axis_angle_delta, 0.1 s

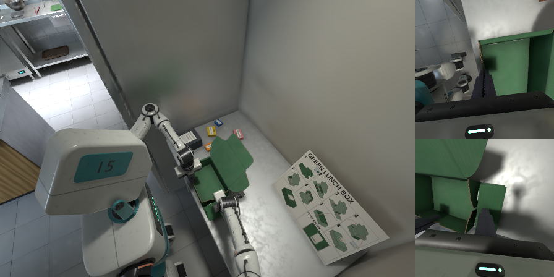R 410 -5 47, 0 35 -94, 0 -94 -35, 0. L 336 184 52, 1 0 -100, 100 1 1, 2. Base. Camera 252 -331 1066, 22 58 -78, 91 -41 -4

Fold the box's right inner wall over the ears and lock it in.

right position: 0.1 0.1 -0.6; rotation: 1.00 0.02 -0.01 0.7; gripper: 0.0
left position: 0.0 -0.1 -1.1; rotation: -0.41 0.90 -0.11 0.3; gripper: 0.0
base: 0.0 0.0 0.0
